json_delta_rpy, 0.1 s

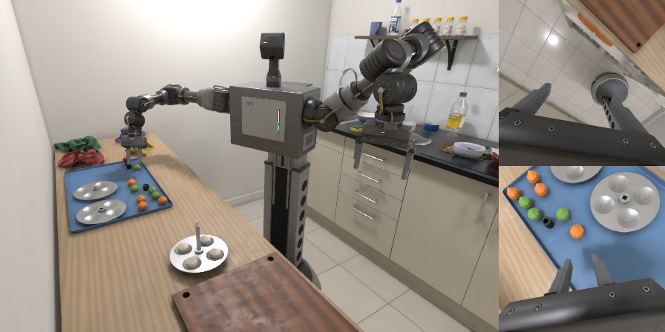R 394 -563 88, 40 31 -86, 62 -79 0, 37. L 388 527 320, 0 0 -100, 0 -100 0, 110. Base. Camera 1187 655 643, -76 -52 -39, -57 82 0

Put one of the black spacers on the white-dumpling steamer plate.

{"right": {"position": {"x": -8.4, "y": -22.2, "z": -4.1}, "rotation": {"roll": -0.3, "pitch": 0.2, "yaw": -0.9}}}
